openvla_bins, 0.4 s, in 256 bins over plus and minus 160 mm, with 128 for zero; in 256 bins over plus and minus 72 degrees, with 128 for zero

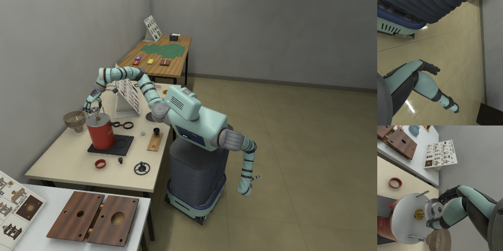R -522 -90 1110, -20 71 68, -62 45 -65, 51, tips 12 7 105, 18 71 105, 4 71 105. L 489 385 1488, 86 -34 39, 29 -30 -91, 81, tips 13 10 103, 18 -89 104, 3 -90 105. Base. Camera 1633, 5 -78 -62

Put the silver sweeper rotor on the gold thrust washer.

129 135 134 128 128 128 113 128 128 128 128 128 128 128 128 128 128 128 128 128 128 128 255 128 128 128 128 128 128 128 128 128 128 128 128
